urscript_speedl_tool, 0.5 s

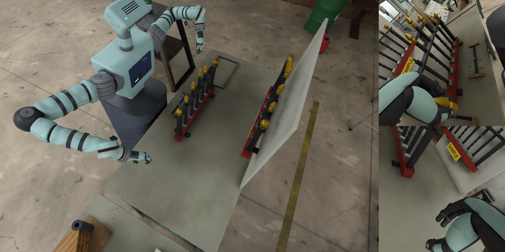R -192 873 364, 1 100 0, 99 -1 11, 32, tips 12 17 105, 20 62 105, 5 62 105. L 82 781 1075, -2 100 4, -21 -5 98, 9, tips 12 -27 104, 20 -48 105, 5 -49 105. Base. Camera 1015, 3 84 54, 100 -4 0

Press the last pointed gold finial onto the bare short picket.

speedl(in_tool([0.000, 0.001, 0.000, 0.00, 0.00, 0.00]), a=5) # right
rq_move(154) # right
set_thumb([0.000, 0.000, 0.000]) # right
set_index([0.000, 0.000, 0.000]) # right
set_middle([0.000, 0.000, 0.000]) # right
speedl(in_tool([-0.006, -0.143, -0.163, 0.01, 0.00, -0.34]), a=5) # left
rq_move(255) # left
set_thumb([0.002, 0.000, -0.001]) # left
set_index([0.000, 0.000, 0.000]) # left
set_middle([0.000, 0.000, 0.000]) # left
set_base([0.000, 0.000, 0.000])
